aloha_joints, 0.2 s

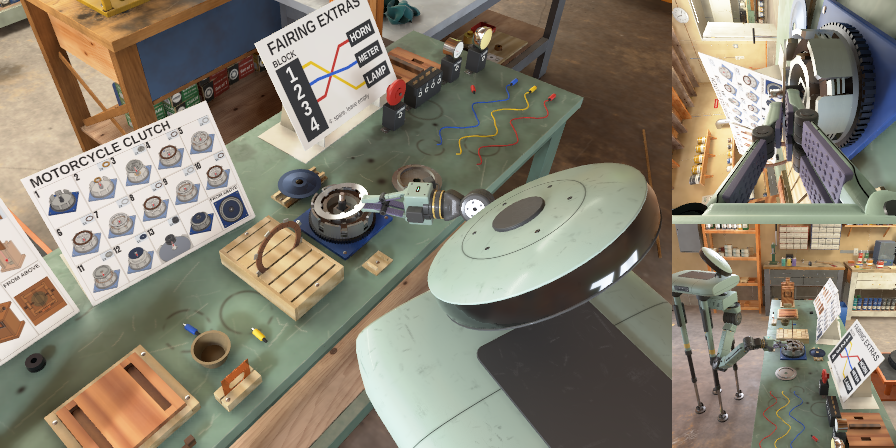R joints 88 43 -52 120 99 -73 -121, 695 -139 911, 71 67 -22, -16 -15 -97, 1. Torso joints 547. Base. Camera -126 378 1837, 62 -32 -72, -47 -88 -1
[1.544, 0.755, -0.901, 2.088, 1.733, -1.269, -2.115, 0.01, 0.547, 0.000, 0.000, 0.000]

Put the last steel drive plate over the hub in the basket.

[1.551, 0.737, -0.907, 2.087, 1.728, -1.276, -2.130, 0.00, 0.547, 0.000, 0.000, 0.000]
